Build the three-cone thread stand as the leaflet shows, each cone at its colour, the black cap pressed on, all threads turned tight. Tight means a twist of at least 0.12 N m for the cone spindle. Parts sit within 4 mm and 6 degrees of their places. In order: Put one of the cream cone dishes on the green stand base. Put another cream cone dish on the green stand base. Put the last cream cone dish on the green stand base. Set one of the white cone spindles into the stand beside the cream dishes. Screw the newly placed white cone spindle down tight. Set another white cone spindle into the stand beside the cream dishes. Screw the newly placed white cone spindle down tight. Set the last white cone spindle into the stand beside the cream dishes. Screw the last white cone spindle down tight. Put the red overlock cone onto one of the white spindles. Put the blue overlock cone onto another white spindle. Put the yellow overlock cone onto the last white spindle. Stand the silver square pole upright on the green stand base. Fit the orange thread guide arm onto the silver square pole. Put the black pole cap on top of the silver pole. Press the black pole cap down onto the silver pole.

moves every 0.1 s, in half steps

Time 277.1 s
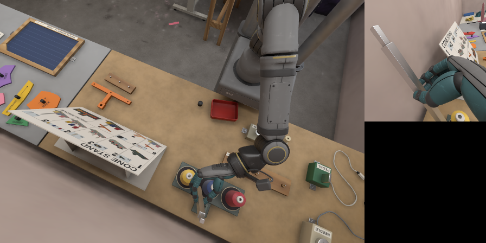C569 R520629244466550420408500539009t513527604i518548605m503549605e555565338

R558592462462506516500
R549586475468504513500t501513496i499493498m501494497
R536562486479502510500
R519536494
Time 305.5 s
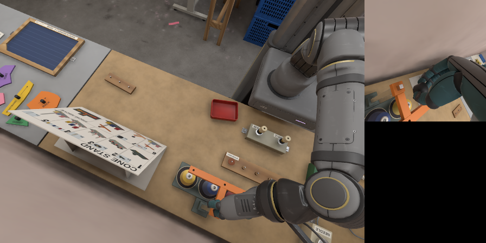C569 R530613240500600501401500490014t512526604i518552605m503553605e584571319

R493548473t501511497i499493497m500495498
R497532492500496502500t501508498i499495498m500496499
Rt500505499i499497499m500497499
hold
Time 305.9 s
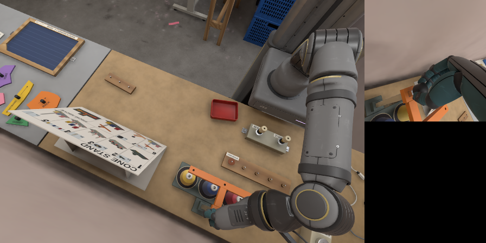C569 R529619237500600500401500486015t512525604i518552605m503553605e582573317

hold
hold
R498506500502500504500
R498512498505500509500
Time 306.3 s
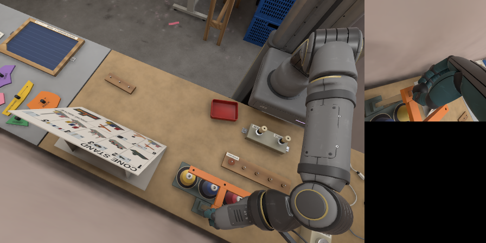C569 R529619237499600500401499486015t512525604i518552605m503553605e582573317

R498516498505500511500
R500518498
R500516500
R500516502
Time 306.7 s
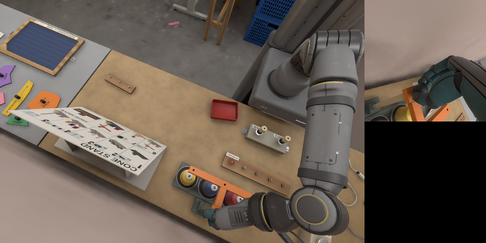C569 R529622237495600503401495486015t512525604i518552605m503553605e583573316

R498516500
R498516500
R498512500
hold
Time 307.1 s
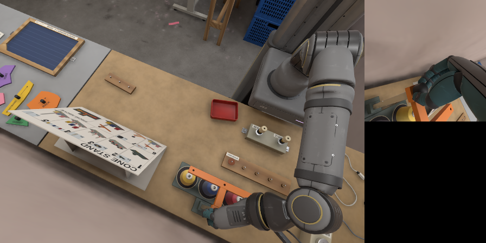C569 R529624237494600503401495486015t512524604i518552605m503553605e583574316

hold
hold
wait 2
Rt500503499i500498499m500499499
Rt500499500i500499500m500499500
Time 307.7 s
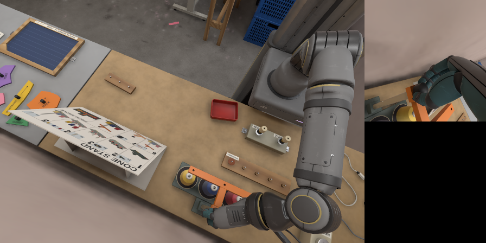C569 R529625237494600503401495486015t512524604i518552605m503553605e582574316

Ri500501500m500501500
R500498500t500499500i500502500m500502500
R500488502498500496500t500498500i500503500m500503500
R502476502497500494500t500497500i500504500m500503500
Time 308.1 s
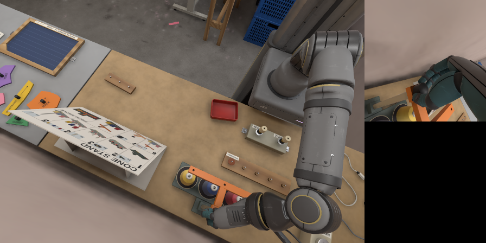C569 R529624237495600503401495486019t512523604i518554605m503554605e582574316

R500468502495500491500i500504500m500504500
R500468502495500491500i500503500
Ri500502500m500503500
R500488502498500496500
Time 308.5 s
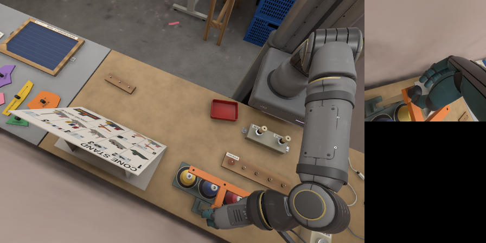C569 R529620237499600500401499486025t512520604i518558605m503558605e582573317

Ri500501500
hold
R500498500
hold
Rt501504500i500496500m501495500
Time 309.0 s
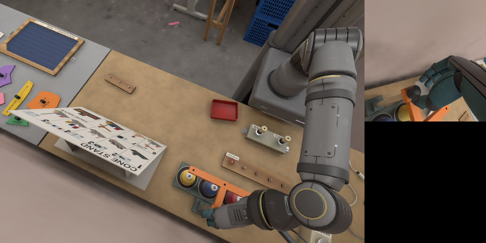C569 R529619237500600500401500486026t512520604i518559605m503559605e582573317

hold
R500500502500502500500
Rt500503500i500496500m500495500
Rt500503500m500496500
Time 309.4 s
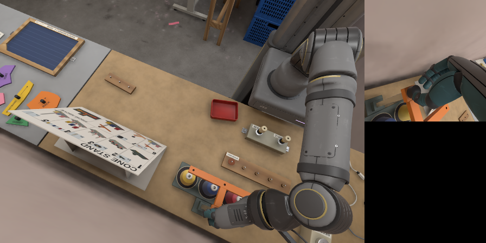C569 R529619237500600500401500487016t513524604i518554605m504553605e582573317

Ri500496500m500496500
Rt500503500i500496500m500495500
Rt500503500i500496500
Rt500503500i500496500m500495500
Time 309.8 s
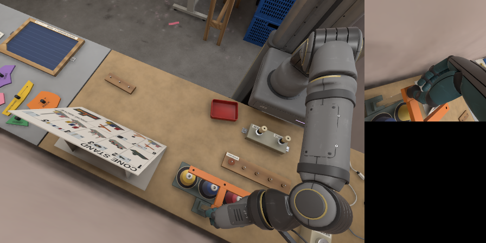C569 R529619237500600500401500487008t513528604i518549605m504548605e582573317

Rt500503500i500496500m500495500
R498502500t500503500i500496500m500495500
R498506500t500503500i500496500m500496500
R500510500t500504500i500495500
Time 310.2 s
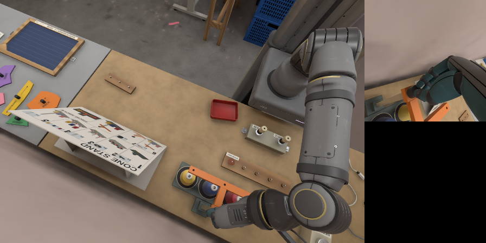C569 R529620237500600500401500487001t513531604i518545605m504543605e582573317

R500514500
R500514500t500504500
R500518500t500504501i500500499
R500522500t500502500i500499500
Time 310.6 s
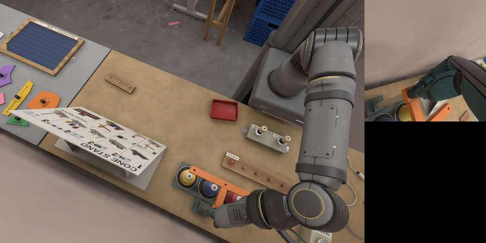C569 R529621237500600499401499487000t513533605i518543605m504541604e582573317

R500524500t500506497i499495498m500499500
R500526500
hold
R500520502502498498500
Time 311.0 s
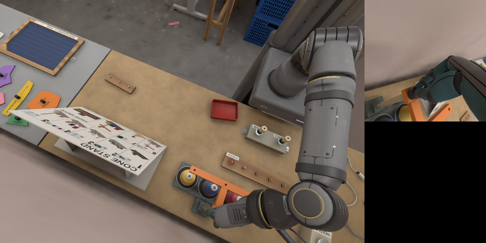C569 R529621237499600499401499486000t512533604i517542605m504539604e582573317

R500508502
R500498502
R500488502
R500482502
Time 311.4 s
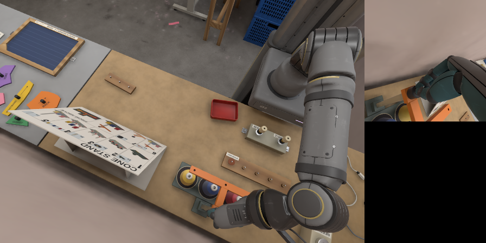C569 R529620237500600500401500486000t513534604i517542605m504540604e582573318

hold
Rt501506498i500495498
Rt501507498i500494498m500499499
Rt501508497
Rt501509497i499493497
